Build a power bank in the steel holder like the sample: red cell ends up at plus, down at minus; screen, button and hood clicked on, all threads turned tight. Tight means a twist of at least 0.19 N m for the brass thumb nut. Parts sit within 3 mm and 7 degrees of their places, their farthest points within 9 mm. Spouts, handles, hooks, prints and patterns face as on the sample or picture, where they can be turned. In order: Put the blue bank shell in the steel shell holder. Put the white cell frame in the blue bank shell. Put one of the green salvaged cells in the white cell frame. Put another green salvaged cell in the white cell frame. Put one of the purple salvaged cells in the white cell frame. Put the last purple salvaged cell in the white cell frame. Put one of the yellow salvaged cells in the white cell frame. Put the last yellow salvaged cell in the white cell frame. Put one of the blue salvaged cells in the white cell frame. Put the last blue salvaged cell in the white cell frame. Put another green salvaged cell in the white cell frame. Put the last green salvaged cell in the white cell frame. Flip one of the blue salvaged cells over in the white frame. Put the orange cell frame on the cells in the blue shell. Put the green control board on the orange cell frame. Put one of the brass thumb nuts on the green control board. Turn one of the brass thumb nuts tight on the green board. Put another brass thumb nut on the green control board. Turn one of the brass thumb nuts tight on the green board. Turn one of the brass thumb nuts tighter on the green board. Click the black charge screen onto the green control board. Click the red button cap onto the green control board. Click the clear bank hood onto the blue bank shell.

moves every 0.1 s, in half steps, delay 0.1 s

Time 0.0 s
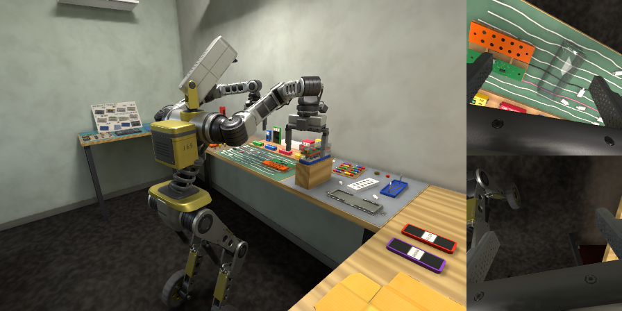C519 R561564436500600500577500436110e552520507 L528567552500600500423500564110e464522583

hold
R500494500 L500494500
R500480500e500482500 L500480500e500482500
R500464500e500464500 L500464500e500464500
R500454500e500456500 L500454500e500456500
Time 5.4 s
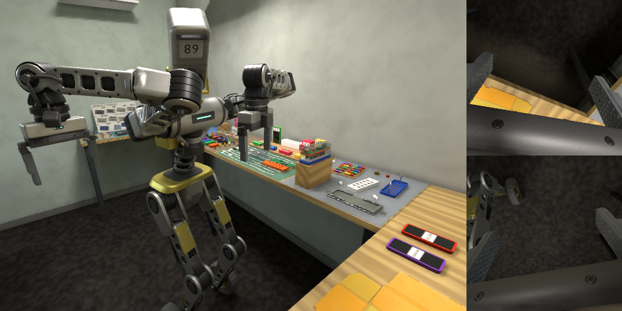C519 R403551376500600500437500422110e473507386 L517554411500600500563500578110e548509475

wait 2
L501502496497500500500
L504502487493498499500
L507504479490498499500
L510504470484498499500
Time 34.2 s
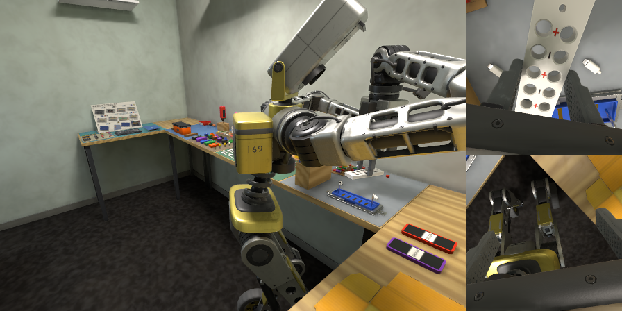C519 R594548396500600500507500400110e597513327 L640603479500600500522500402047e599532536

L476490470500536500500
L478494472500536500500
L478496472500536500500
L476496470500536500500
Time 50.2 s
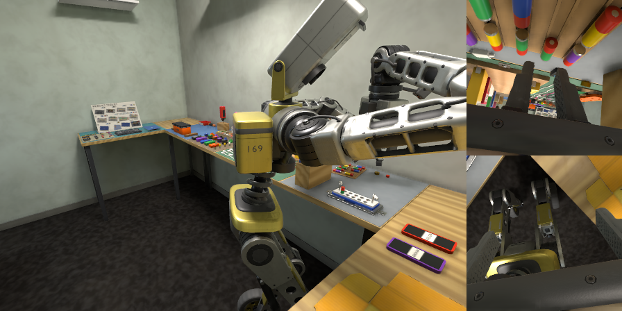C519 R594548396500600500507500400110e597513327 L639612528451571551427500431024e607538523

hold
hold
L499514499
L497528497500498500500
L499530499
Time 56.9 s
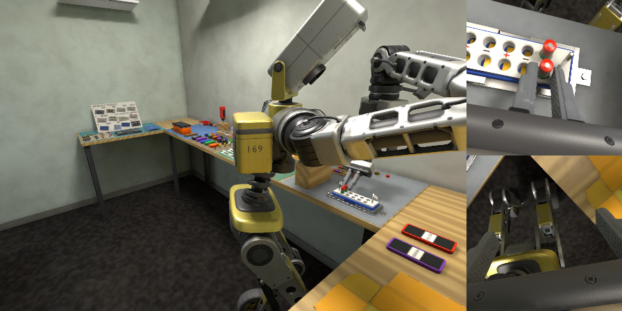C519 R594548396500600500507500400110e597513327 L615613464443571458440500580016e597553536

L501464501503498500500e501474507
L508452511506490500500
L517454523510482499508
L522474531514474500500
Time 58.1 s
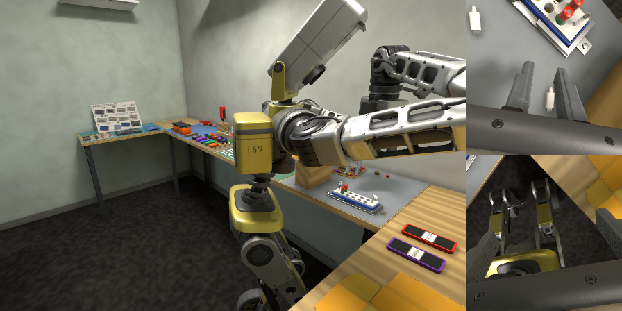C519 R594548396500600500507500400110e597513327 L628606482468585457408484537024e589542546

L517506543518468499500
L514506542518468499500
L513508541517470497500
L510508541517470497500e480484514
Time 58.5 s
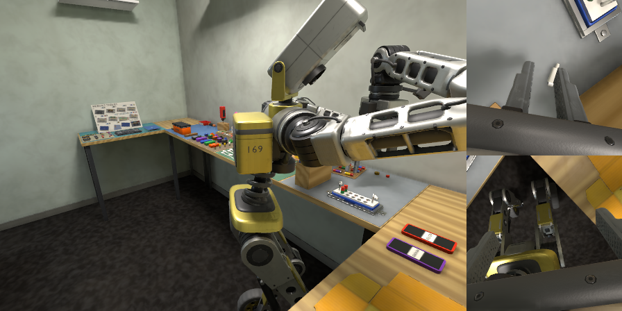C519 R594548396500600500507500400110e597513327 L632607491480591463402482511024e585540549

L507506544518468499500
L505506545518468499500
L503506545517468500500
L501506544517468500500
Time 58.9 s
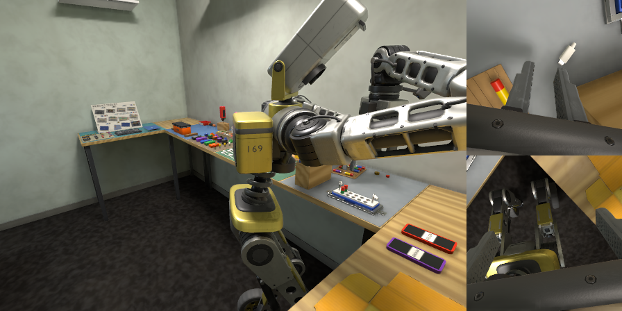C519 R594548396500600500507500400110e597513327 L633609501489595471402484485024e580537552

L498506547518468499500
L496506547518468499500
L493506547517470497500
L493506547518470499500
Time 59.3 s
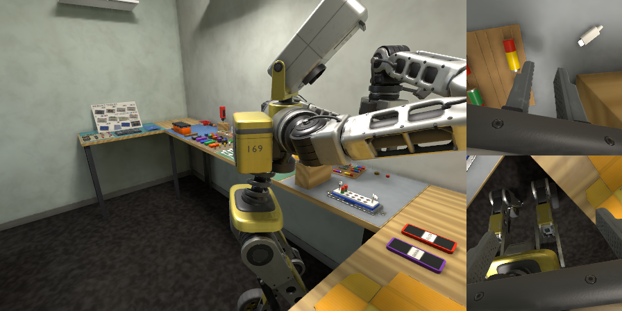C519 R594548396500600500507500400110e597513327 L633610511496598482409489459024e576536555

L493506547518468499500
L491506548517468500500
L491508545516470499500
L493516532513478499500
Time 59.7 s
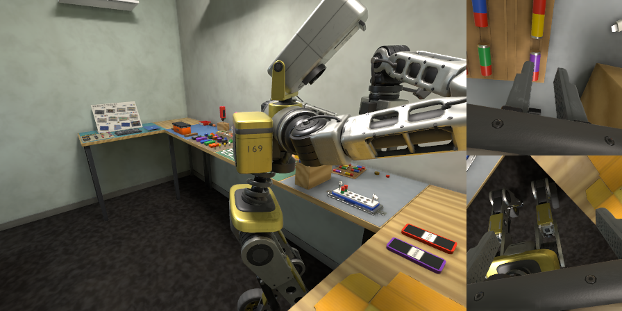C519 R594548396500600500507500400110e597513327 L631611521499600495422496438024e571536557

L496520518508488500500
L499514510
L500506503500498500500
hold
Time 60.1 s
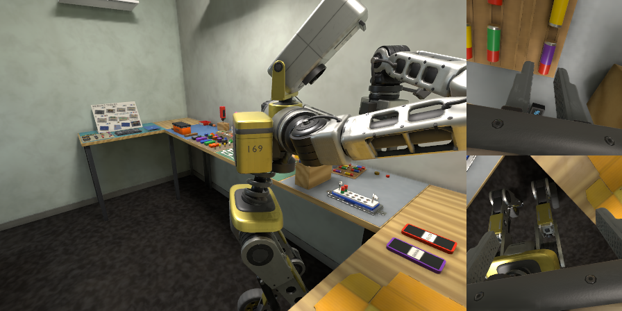C519 R594548396500600500507500400110e597513327 L631614525500600500427500431024e570537557

hold
L499514499
L499526499
L500530500e508502497
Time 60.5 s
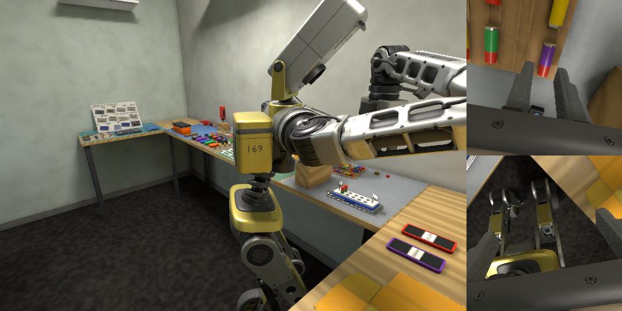C519 R594548396500600500507500400110e597513327 L630617525500600500428500431024e570537557

L500524500
L500512500
hold
hold
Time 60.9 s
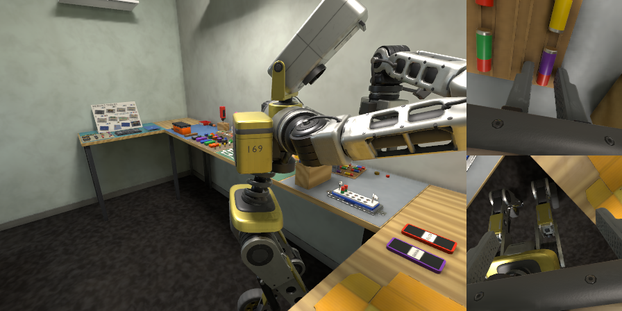C519 R594548396500600500507500400110e597513327 L630621525500600500427500431024e572538557

L500500500500500500476
hold
hold
hold
R501502501500500500460 L500498500
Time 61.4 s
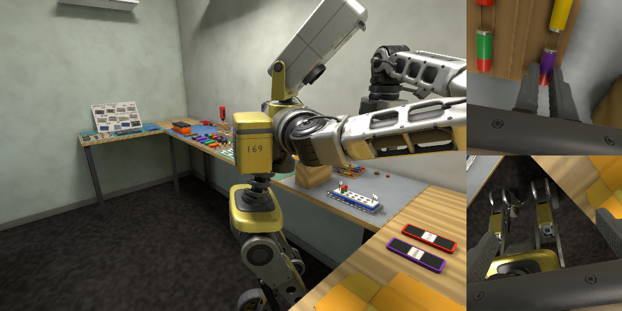C519 R594548396500600500507500400110e597513327 L630621525500600500428500431012e572538557

R508508511504500501460 L500482500
R517516526508502506460 L500460500
R528528545517502511460 L500430500
R541540564524502513460 L501406496
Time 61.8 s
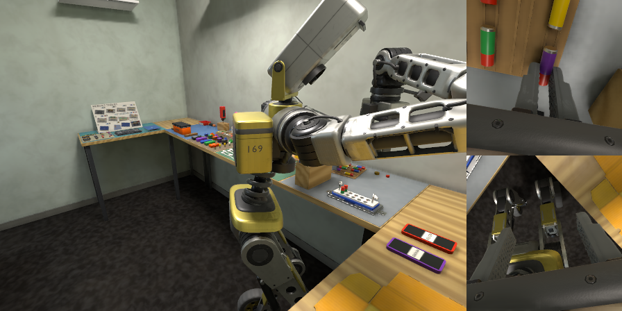C519 R596550399498600503506503400068e599514328 L630616525500600500427500431012e570537557

R548544571527502513489 L500398480494502497500
R548546574528504514500e527542519 L497408458489506494500
R548546577530504516500e525540523 L498436429480510489500
R549546575528502514500 L499466405473512484500
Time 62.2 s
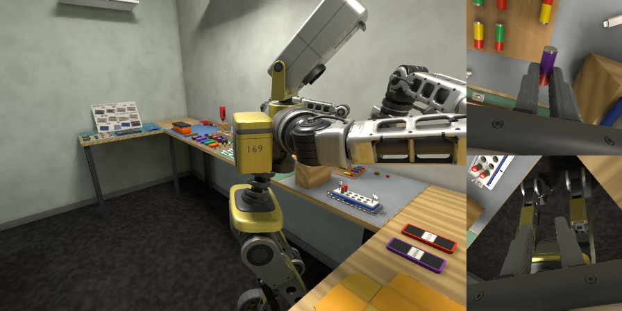C519 R606559414488597522503523403026e605523332 L630596520503600496426499433012e566532559

R551544574528502514500 L498486395470514484500e500496500
R551544577528504514500 L496496394469514483500
R551544577528504514500 L498496393469514483500
R549542575528504514500 L496496391469514483500
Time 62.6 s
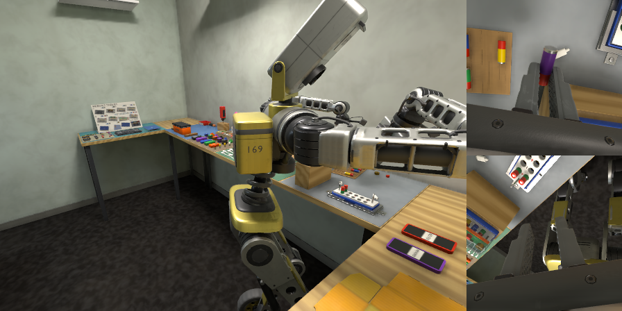C519 R617569430478588542497543410026e611534338 L629591499513596474419495441012e566532559

R549542572528504514500 L495496392468516481500
R546538567528504514500 L496496394468516481500
R535528553521502510500 L495496395469514483500
R524518535514502506500 L496494400472512483500e533510487
